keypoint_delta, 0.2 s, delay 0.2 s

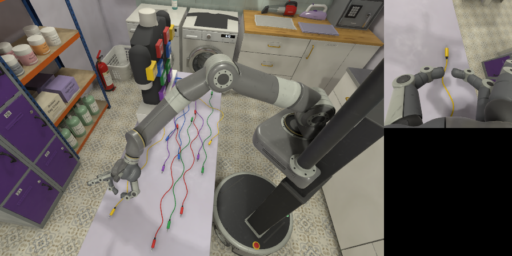R -287 831 316, -35 79 -51, -91 -16 38, 14, tips 0 -20 158, 30 125 157, 0 18 160, -30 125 157. Base. Camera 887, 3 76 64, 100 -3 0

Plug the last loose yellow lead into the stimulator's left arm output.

R486505484502497497509499491t500500499i500500500m500500500r500500500 B500500500
